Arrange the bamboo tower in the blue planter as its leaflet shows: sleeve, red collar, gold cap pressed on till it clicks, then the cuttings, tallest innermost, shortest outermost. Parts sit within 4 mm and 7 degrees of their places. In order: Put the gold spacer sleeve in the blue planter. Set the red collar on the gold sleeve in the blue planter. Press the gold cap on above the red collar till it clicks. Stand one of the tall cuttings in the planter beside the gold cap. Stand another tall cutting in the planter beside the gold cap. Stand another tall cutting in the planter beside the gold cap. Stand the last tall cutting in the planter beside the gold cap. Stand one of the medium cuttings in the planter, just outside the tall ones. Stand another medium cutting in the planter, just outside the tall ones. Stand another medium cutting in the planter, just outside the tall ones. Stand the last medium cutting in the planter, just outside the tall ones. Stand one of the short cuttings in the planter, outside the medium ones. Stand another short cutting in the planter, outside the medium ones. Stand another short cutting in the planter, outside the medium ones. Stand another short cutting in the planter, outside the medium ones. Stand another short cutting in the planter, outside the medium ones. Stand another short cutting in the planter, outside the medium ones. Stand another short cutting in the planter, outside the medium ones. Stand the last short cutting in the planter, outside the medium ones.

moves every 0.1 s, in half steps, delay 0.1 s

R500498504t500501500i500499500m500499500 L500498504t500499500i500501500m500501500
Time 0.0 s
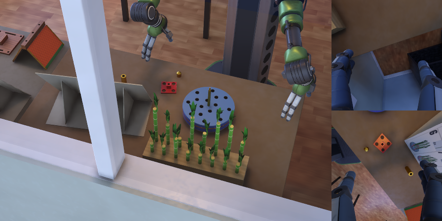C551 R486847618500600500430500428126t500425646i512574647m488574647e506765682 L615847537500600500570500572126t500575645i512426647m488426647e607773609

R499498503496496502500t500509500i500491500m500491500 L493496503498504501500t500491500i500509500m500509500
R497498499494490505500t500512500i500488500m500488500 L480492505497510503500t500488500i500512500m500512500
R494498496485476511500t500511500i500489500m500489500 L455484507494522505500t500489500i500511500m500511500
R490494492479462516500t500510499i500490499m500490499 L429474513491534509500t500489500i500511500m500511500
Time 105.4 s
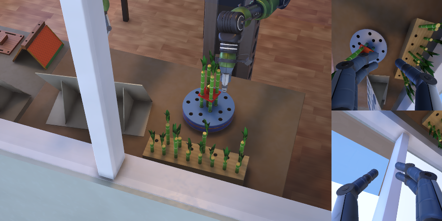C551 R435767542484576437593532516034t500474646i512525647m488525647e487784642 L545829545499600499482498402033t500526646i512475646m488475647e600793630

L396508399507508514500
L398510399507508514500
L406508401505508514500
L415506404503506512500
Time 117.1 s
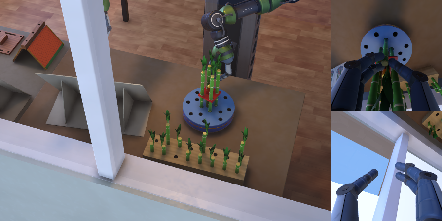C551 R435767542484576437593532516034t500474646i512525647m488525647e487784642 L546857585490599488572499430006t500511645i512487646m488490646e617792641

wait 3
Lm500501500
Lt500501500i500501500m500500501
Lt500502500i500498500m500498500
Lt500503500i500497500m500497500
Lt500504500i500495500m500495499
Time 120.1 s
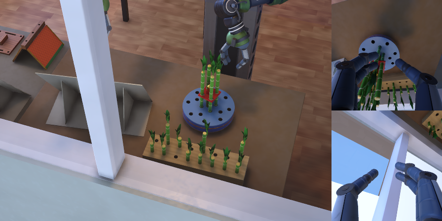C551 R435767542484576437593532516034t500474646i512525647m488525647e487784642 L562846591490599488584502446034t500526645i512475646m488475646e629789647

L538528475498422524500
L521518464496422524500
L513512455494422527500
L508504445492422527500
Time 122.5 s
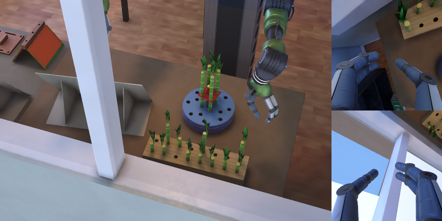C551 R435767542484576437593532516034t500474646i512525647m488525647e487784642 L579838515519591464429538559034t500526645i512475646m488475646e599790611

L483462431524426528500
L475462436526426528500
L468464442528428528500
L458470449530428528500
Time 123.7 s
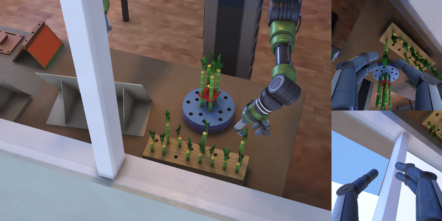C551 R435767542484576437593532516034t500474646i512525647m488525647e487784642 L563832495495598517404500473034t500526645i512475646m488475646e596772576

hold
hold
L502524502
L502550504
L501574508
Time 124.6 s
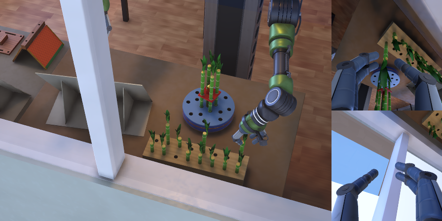C551 R435767542484576437593532516034t500474646i512525647m488525647e487784642 L563848497495598517404500473031t500524645i512476646m488476646e595771575

L490554533t500495500
L494540527t500495500i500504500m500505500
L496528522t500496500i500504500m500504500
Li500504500
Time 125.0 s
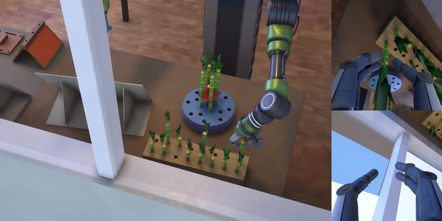C551 R435767542484576437593532516034t500474646i512525647m488525647e487784642 L561857502495598517404500473021t500519645i512480646m488481646e595773578

Li500501500m500501500
Li500502500m500501500
Lt500498500i500501500m500501500
Lt500497500i500502500m500503500
Lt500495500i500504500m500505500
Lt500495500
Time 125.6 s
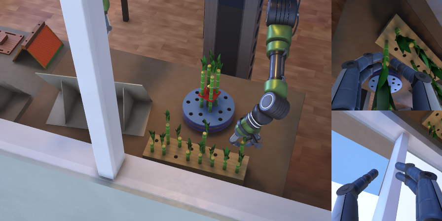C551 R435767542484576437593532516034t500474646i512525647m488525647e487784642 L561859503495598517404500473014t500515645i512484646m488485646e595774579

Lt500495500i500504500m500505500
Lt500495500i500504500m500505500
Lt500501500i500499500m500505500
Lt500498499i500501499m500501499
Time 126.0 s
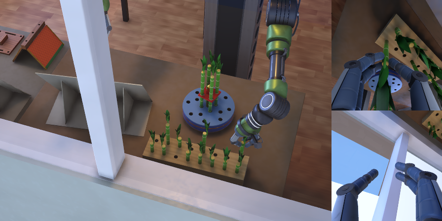C551 R435767542484576437593532516034t500474646i512525647m488525647e487784642 L561859503495598517404500473007t500512646i512487647m488489647e595774579

L500500504
Lt500495498i500503499m500500499
Lt500496499i500502500
hold
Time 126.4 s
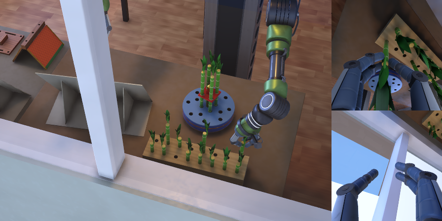C551 R435767542484576437593532516034t500474646i512525647m488525647e487784642 L561859503495598517404500473006t500511645i512487646m488489646e595774579

hold
Lt500498499m500503499
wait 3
L498492504
L498484506
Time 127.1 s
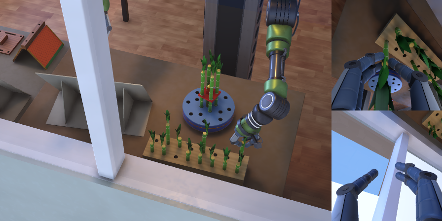C551 R435767542484576437593532516034t500474646i512525647m488525647e487784642 L561859503495598517404500473006t500511645i512487647m488489646e595774579

L496466506
L498448504
L498432504
L500422502
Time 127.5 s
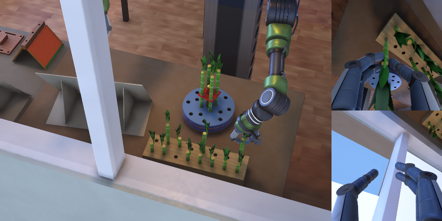C551 R435767542484576437593532516034t500474646i512525647m488525647e487784642 L561853503495599517404500473006t500511645i512487647m488489646e595776581

L500428504
L500442502
L500466502
L500484502
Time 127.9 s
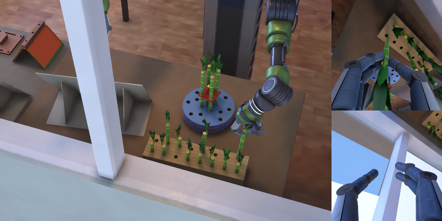C551 R435767542484576437593532516034t500474646i512525647m488525647e487784642 L561842503495599516404500473005t500511645i512487647m488489646e595777584

hold
hold
hold
L493494511500504500500
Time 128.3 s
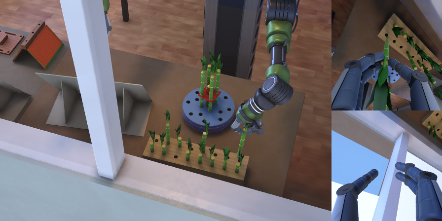C551 R435767542484576437593532516034t500474646i512525647m488525647e487784642 L561841503495598517404500473005t500511645i512487647m488489646e595777584

L484492521500510498500
L467488541500522498500
L452486560500530498500
L440486579498540498500
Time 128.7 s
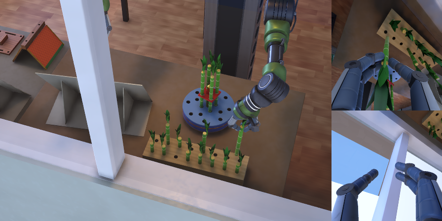C551 R435767542484576437593532516034t500474646i512525647m488525647e487784642 L557840507497599517402501480005t500511645i512487647m488489646e594778585

L434490589498544498500
L433498599498546496500
L437504601498546496500
L440506605498546498500
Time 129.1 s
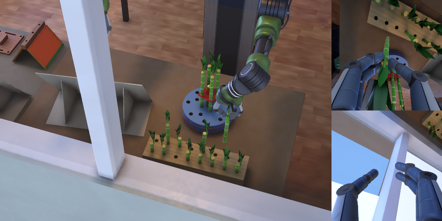C551 R435767542484576437593532516034t500474646i512525647m488525647e487784642 L546838522503599515400502506005t500511645i512487647m488489646e591782594

L444506604498546498500
L446506608500546500500
L448506610502546500500
L454510610502546500500
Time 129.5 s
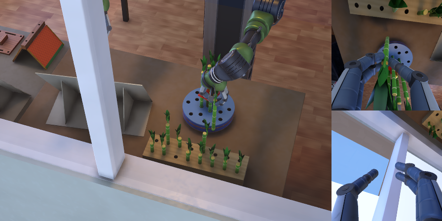C551 R435767542484576437593532516034t500474646i512525647m488525647e487784642 L536840540508599512406504533005t500511645i512487647m488489646e589786603

L458514605502544500500
L467516593502540500500
L474514576502532502500
L484510555500524502500
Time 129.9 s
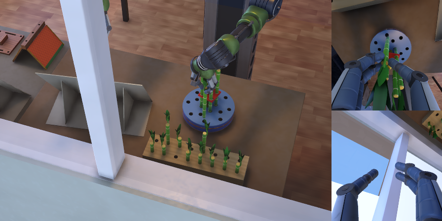C551 R435767542484576437593532516034t500474646i512525647m488525647e487784642 L529842557512599510417504556005t500511645i512487647m488489646e588788612

L491506537500514502500
L496504520500508500500
hold
hold
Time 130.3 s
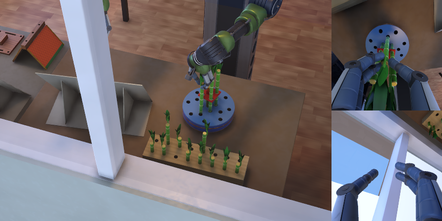C551 R435767542484576437593532516034t500474646i512525647m488525647e487784642 L527844563512599509423504563005t500511645i512487647m488489646e588789615

hold
hold
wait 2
L502498500
hold
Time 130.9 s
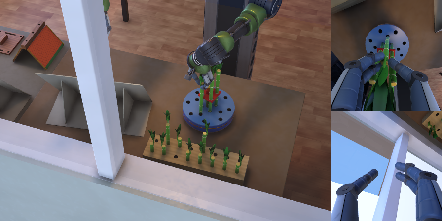C551 R435767542484576437593532516034t500474646i512525647m488525647e487784642 L527844563512599509423504563005t500511645i512487647m488489646e588789615

hold
L502504502
L502510502
L504518502t500498500i500502499m500501500
L504526502
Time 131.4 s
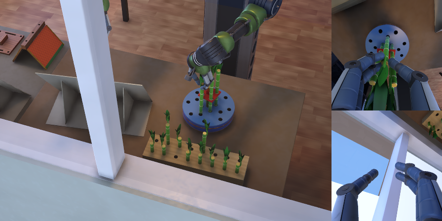C551 R435767542484576437593532516034t500474646i512525647m488525647e487784642 L527844563512599509423504563005t500511645i512487647m488489646e588789615

L502540502
L502550502498500502500
L500552500
L502546500
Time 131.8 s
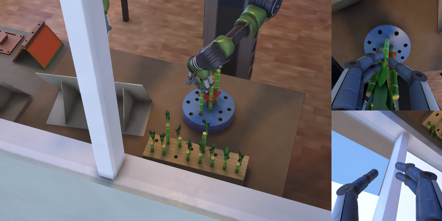C551 R435767542484576437593532516034t500474646i512525647m488525647e487784642 L527851563512599509423504563005t500511646i512487646m488489647e588789615

L500534502
L500522502
hold
hold
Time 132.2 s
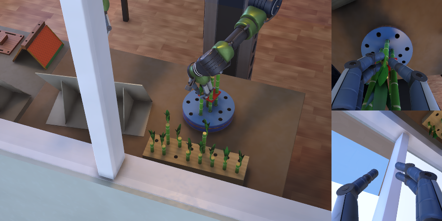C551 R435767542484576437593532516034t500474646i512525647m488525647e487784642 L527858563511599509423503563005t500511646i512487646m488489647e588789614

hold
Lt500499500
L502500502i500501500m500501500
Lt500501500i500499500m500499500
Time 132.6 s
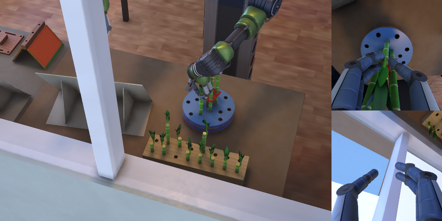C551 R435767542484576437593532516034t500474646i512525647m488525647e487784642 L527858563511599508423503563005t500511646i512487646m488489647e588789614

Lt500502500i500497500m500497500
L502500502t500504500i500496500m500496500
Lt500505500i500495500m500495500
Lt500507500i500495500m500495500
Li500498500
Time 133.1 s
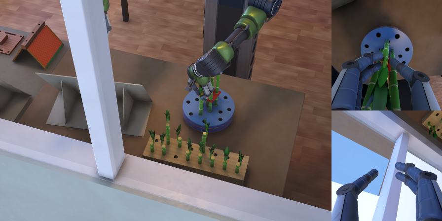C551 R435767542484576437593532516034t500474646i512525647m488525647e487784642 L527858563511599508423503563014t500515646i512483646m488485647e588789614

hold
hold
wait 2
L496486494t500507500i500493501m500493500
L491474489
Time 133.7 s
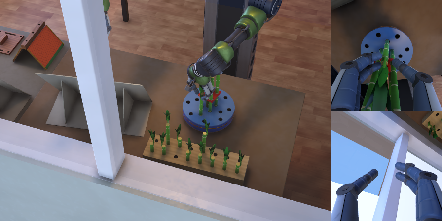C551 R435767542484576437593532516034t500474646i512525647m488525647e487784642 L527858563511599508423503563020t500519646i512482646m488482647e588789614

L485458481i500494500
L484450479
L482444479
L485444481
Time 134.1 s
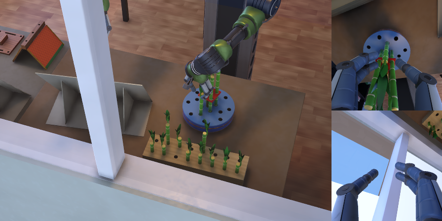C551 R435767542484576437593532516034t500474646i512525647m488525647e487784642 L525851559511599508423503563033t500526646i512475647m488476647e586788612

L489450483500496500500
L495456480500492500500
L499462466500478500500
L504464444500464500500
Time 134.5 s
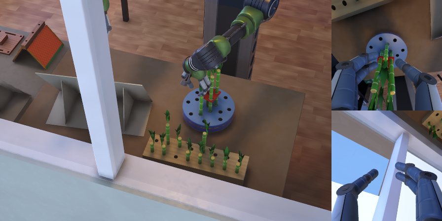C551 R435767542484576437593532516034t500474646i512525647m488525647e487784642 L523843556511599509421503561034t500526646i512475646m488475647e584787609

L510466415500444500500
L516468393502430500500
L521462378502420500500
L524456370502418502500
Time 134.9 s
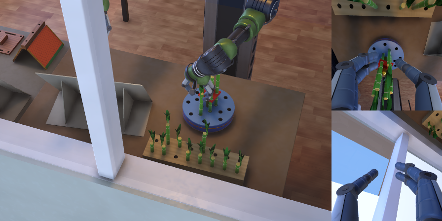C551 R435767542484576437593532516034t500474646i512525647m488525647e487784642 L524837541507599513405503532034t500526646i512475646m488475647e583785603

L524456370500418502500
L523464374500420504500
L524480390500426504500
L525494406500438504500
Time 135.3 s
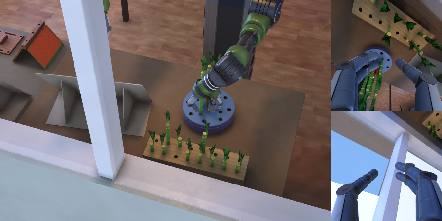C551 R435767542484576437593532516034t500474646i512525647m488525647e487784642 L528831519499599516401502483034t500526646i512475646m488475647e583780592

L523504434500454504500
L519508456498470502500
L510506479498484502500
hold
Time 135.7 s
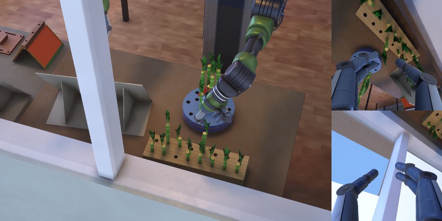C551 R435767542484576437593532516034t500474646i512525647m488525647e487784642 L531831507493598516409500458034t500526646i512475646m488475647e584777586

hold
L500498504
hold
L500502504
L500524502
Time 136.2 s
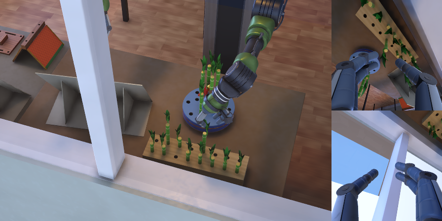C551 R435767542484576437593532516034t500474646i512525647m488525647e487784642 L531832506492598515410500456034t500526646i512475646m488475647e584777586

L500550502
L498572506
L497582512t500497500i500503500m500502500
L492584523t500497499i500501500
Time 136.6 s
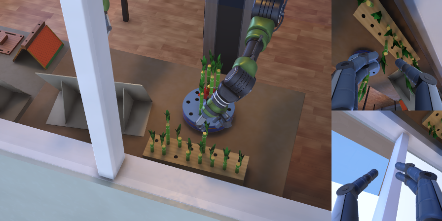C551 R435767542484576437593532516034t500474646i512525647m488525647e487784642 L531839506492598516410500456034t500526646i512475646m488475647e584776586

L490578529t500496500i500503500m500504500
L488566533t500498500i500501500m500501500
L488554531t500498500m500501500
L490540525t500496500i500503500m500504500
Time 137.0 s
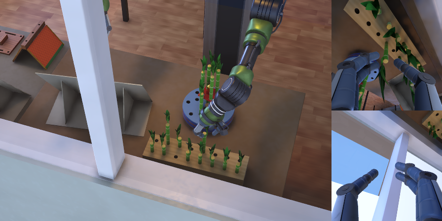C551 R435767542484576437593532516034t500474646i512525647m488525647e487784642 L530853510492598516410500456028t500523646i512477646m488478647e583777587

L491528519t500495500i500505500m500505500
Lm500505500
Li500505500
Lt500497499i500501500m500502499
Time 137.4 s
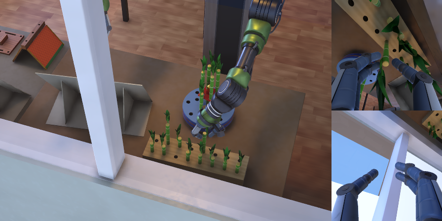C551 R435767542484576437593532516034t500474646i512525647m488525647e487784642 L528859514492599515410500456020t500518646i512481646m488482647e583777588

Lt500496500i500503500m500504500
Lt500495500i500505500m500505500
Lt500496500
Lt500495500i500505500m500505500
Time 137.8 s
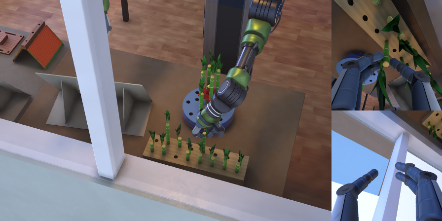C551 R435767542484576437593532516034t500474646i512525647m488525647e487784642 L528859514492599515410500456011t500514646i512485647m488486647e583778588

Lt500495500i500505500m500505500
Lt500500499i500505500m500501500
Lt500501499i500505500
Li500505500m500500499
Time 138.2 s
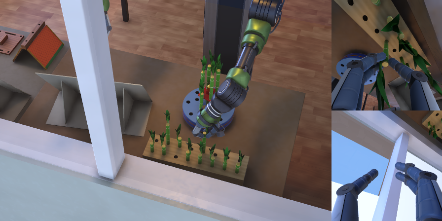C551 R435767542484576437593532516034t500474646i512525647m488525647e487784642 L528859514492599515410500456006t500512646i512491647m488488647e583778588

Lt500498500i500501500m500503499
Lt500497499
Li500499499
Lt500497499
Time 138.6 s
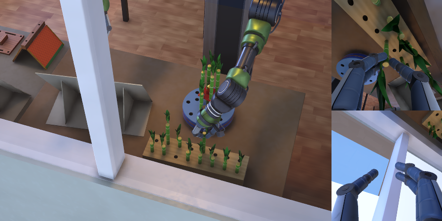C551 R435767542484576437593532516034t500474646i512525647m488525647e487784642 L528859514492599515410500456005t500513645i512492647m488488647e583778588

hold
hold
L502494502
L500486502
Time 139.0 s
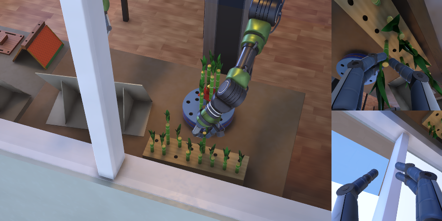C551 R435767542484576437593532516034t500474646i512525647m488525647e487784642 L528859514492599515410500456005t500512645i512491646m488488647e583778588

L500468502
L500450502
L502432502
L502422502
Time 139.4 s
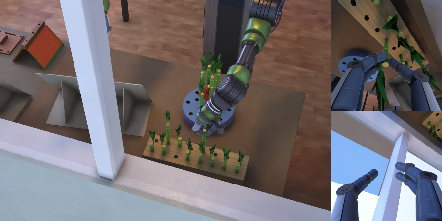C551 R435767542484576437593532516034t500474646i512525647m488525647e487784642 L528853514492599515410500456005t500512645i512491646m488488647e583778589

L502428502
L500442502
L500466502
L500482502
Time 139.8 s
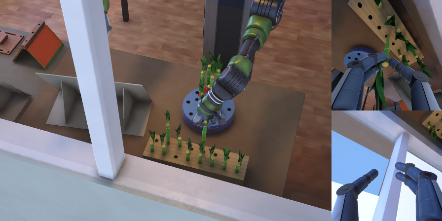C551 R435767542484576437593532516034t500474646i512525647m488525647e487784642 L528842514492599515410500456005t500512645i512491646m488488647e584780592

hold
hold
hold
L503496508
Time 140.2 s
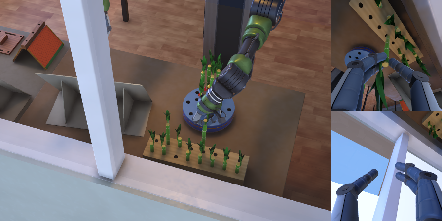C551 R435767542484576437593532516034t500474646i512525647m488525647e487784642 L528841514492599515410500456005t500512645i512491646m488488647e584780592

L507496516
L512492531
L518490547500498500500
L525492566502496498500
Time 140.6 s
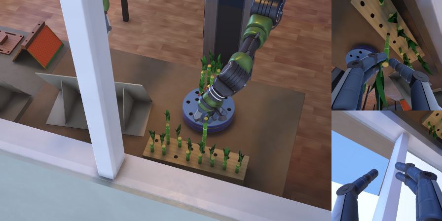C551 R435767542484576437593532516034t500474646i512525647m488525647e487784642 L529840516492599515410500456005t500512645i512491646m488488647e585781594

L530496578502494498500
L535500588504490498500
L539502593504488498500
L539502595504486498500
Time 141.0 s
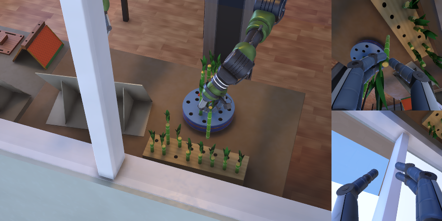C551 R435767542484576437593532516034t500474646i512525647m488525647e487784642 L534839530493598516412501452005t500512645i512491646m488488647e590787605

L539502595502486498500
L539502595502484500500
L539506593502484500500
L539510589502484500500
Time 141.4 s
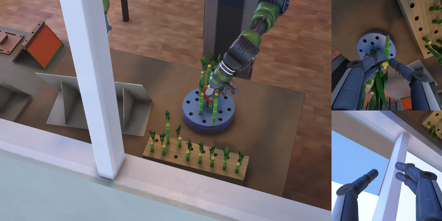C551 R435767542484576437593532516034t500474646i512525647m488525647e487784642 L541840546492598516417502445005t500512645i512491646m488488647e598792622

L536514584500484500500
L532514574500486500500
L525512560500488500500
L517508543500490500500
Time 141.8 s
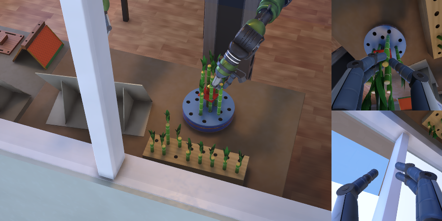C551 R435767542484576437593532516034t500474646i512525647m488525647e487784642 L546842560490598516422502437005t500512645i512491646m488488647e605793637

L512504529
L507502516
hold
hold
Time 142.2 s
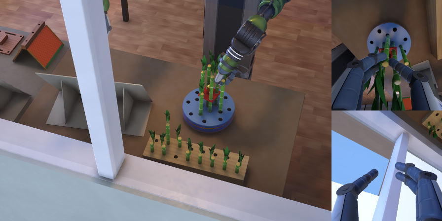C551 R435767542484576437593532516034t500474646i512525647m488525647e487784642 L548843564490598515424502435005t500512645i512491646m488488647e609792643

hold
L500504502502500500500
L500512502
L502520502
